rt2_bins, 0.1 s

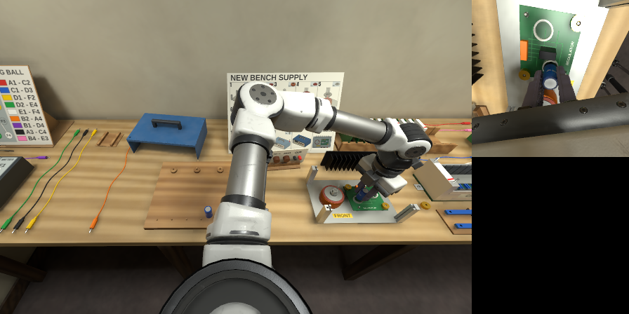R 589 -393 62, 0 0 -100, -93 -37 0, 21. Base. Head 0 48. Camera 249 0 610, 67 0 -74, 0 -100 0

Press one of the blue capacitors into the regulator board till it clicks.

0 128 128 126 128 128 128 255 128 128 128 128 128
